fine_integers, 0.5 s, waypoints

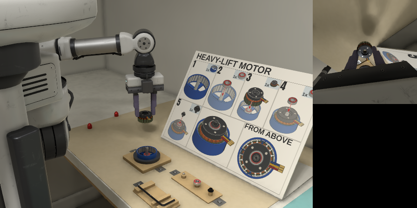R 660 63 948, 1 0 -100, 78 -62 1, 41. Base. Camera -76 -526 1332, 75 56 -36, 59 -80 0
65967,6314,94765,28285,13588,151,4103,0,0,0

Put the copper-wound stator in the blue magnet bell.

55003,-1232,94341,25967,17611,25,3109,-3,0,0
